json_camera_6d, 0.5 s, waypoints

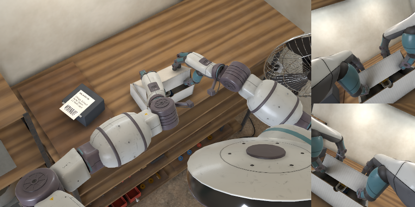R 105 -117 1488, -43 29 85, -55 -84 1, 49, tips 21 23 153, 30 92 155, 6 92 154. L -15 -57 1439, -10 11 99, 36 93 -7, 48, tips 21 -24 153, 30 -92 155, 6 -92 155. Base. Camera 2158, 5 -54 -84
{"right": {"position": [0.105, -0.117, 1.488], "rotation": [-0.718, 0.462, -0.520, -0.545, -0.838, 0.009], "gripper": 0.049, "thumb": [0.021, 0.023, 0.153], "index": [0.030, 0.092, 0.155], "middle": [0.006, 0.092, 0.154]}, "left": {"position": [-0.015, -0.057, 1.439], "rotation": [0.926, -0.353, 0.131, 0.364, 0.929, -0.070], "gripper": 0.048, "thumb": [0.021, -0.024, 0.153], "index": [0.030, -0.092, 0.155], "middle": [0.006, -0.092, 0.155]}, "base": [0.000, 0.000, 0.000]}

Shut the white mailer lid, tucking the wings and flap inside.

{"right": {"position": [0.105, -0.114, 1.496], "rotation": [-0.727, 0.452, -0.518, -0.567, -0.819, 0.081], "gripper": 0.047, "thumb": [0.021, 0.024, 0.154], "index": [0.030, 0.092, 0.154], "middle": [0.006, 0.092, 0.154]}, "left": {"position": [-0.017, -0.052, 1.447], "rotation": [0.922, -0.366, 0.129, 0.383, 0.911, -0.150], "gripper": 0.048, "thumb": [0.021, -0.024, 0.153], "index": [0.030, -0.092, 0.155], "middle": [0.006, -0.093, 0.154]}, "base": [0.000, 0.000, 0.000]}
